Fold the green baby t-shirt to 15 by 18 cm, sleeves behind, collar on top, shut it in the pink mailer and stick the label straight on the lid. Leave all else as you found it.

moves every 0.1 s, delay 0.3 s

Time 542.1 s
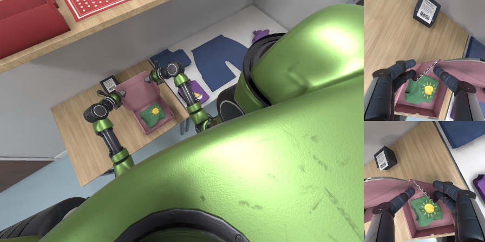C572 R455669368461586534591530528036t500473646i512525646m488526647e534655284 L408669335482586548559470575035t500527646i512474646m488476646e443655222

R497499495500505500500 L506499501500496499500
R496499494500504500500t500498501 L506499501500496500500
R496499494500504500500 L506499501500496500500t500502501
R495500493 L507499502500496500500
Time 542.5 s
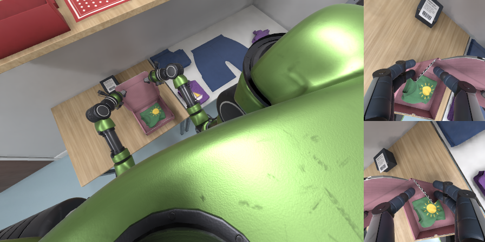C572 R455669367463586535592531523036t500473645i512525646m488526646e534655282 L409669335481586547554470578035t500527646i512474646m488475646e444655221

R494500493500503499500 L508499504500497501500m500505499
R492500492501502499500m500495499 L510499505499498502500t500502500
R491500492501502498500 L510500505499498502500
R492499493501501498500t500498500 L509500505498499502500m500506499
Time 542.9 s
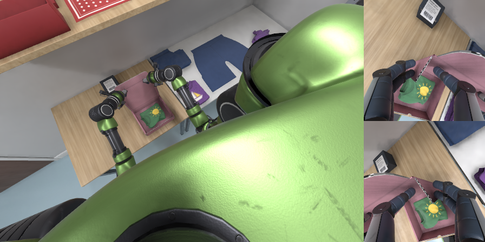C572 R453669366465586537593530519036t500473646i512525646m488526646e535655281 L411669336478586546550470581036t500527646i512474646m488474647e444655221

R493499493502500497500m500494499 L508500504498500502500t500501500
R493500494502499497500 L507499504498501503500
R493500495502498497500t500499500 L507500504498502503500m500507499
R495500496502498497500m500493498 L506500503498502503500
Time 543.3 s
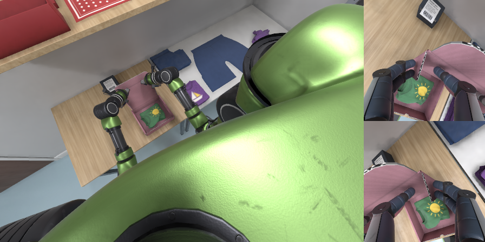C572 R451669364467586538594528517036t500472646i512525646m488527647e534655280 L413669338476586544549472582036t500527646i512474646m488474647e445655222

R496500496502498497500m500492498 L504500502498502503500t500499500
R497500496t500500501 L503500502i500501500m500507498
R498500497501499498500t500501500m500496499 L503500501499501502500m500507498
Rt500505498i500496499m500496499
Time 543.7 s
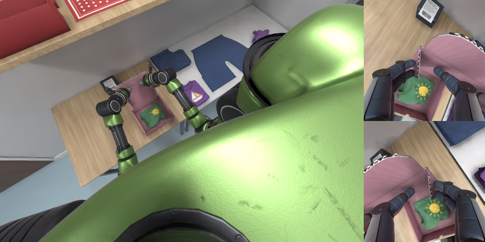C572 R449669363470587540595524519037t500472646i512526646m488527647e534655281 L415669339473587542552477582036t500527646i512474646m488474647e444655224

R499500498t500501499i500499500m500499500 Li500502500
hold
Rt500499501 L501499500i500503500
Ri500498500
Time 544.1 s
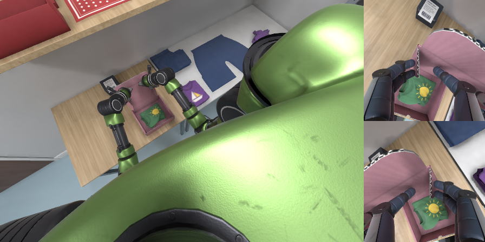C572 R448669362472587541595522521035t500474645i512526646m488526647e533655281 L416669340471587541553479582035t500526646i512473647m488475647e444655224

Li500503500
Ri500497500m500497500
hold
R501499499500500501500i500496500 L500499499500500499500m500505499
R501499500i500496499m500496499 L499499498501500499500i500503499
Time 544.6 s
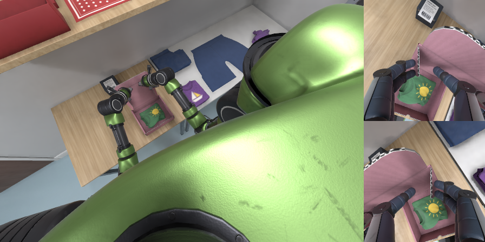C572 R448669362472587541595522521037t500473646i512527647m488527647e533655281 L416669340471587541553479582034t500526646i512474647m488476646e444655225

R503499501499501502500 L498499498501499498500m500504499
R504499501498501503500 L497499497502499497500
R505499501497501504500i500497499m500496499 L497499496502498496500m500503499
R506499502498501504500 L496499494503498497500i500500499
R507499502498500503500i500501500 L495499494502500498500i500499500
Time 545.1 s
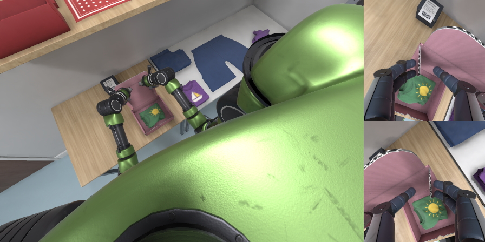C572 R448669362471587541595523520036t500473646i512526647m488527647e533655281 L415669340472587542553478582033t500526646i512476647m488477646e444655224

R508499503499499501500m500495499 L494499493502502499500i500498501m500502500
R508499503500497500500 L494498494501504500500
R508499503501495500500 L494499493500505500500
R508499503501494499500 L494499493499505501500
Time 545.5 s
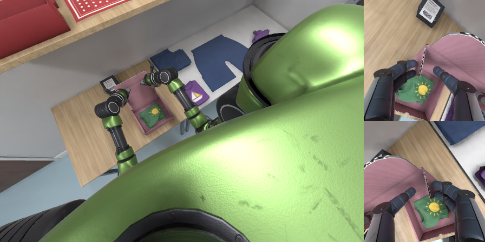C572 R450669363467586539594528518034t500473646i512524646m488526647e534655280 L414669338475587543550473582033t500526646i512477646m488477646e445655222

R509499502501495499500m500497499 L495499492499505501500m500501500
R508499502501496499500 L495499492500505501500
R507499501501496499500m500498499 L496499493500504501500m500501499
R506499501 L497500494500503501500m500501499
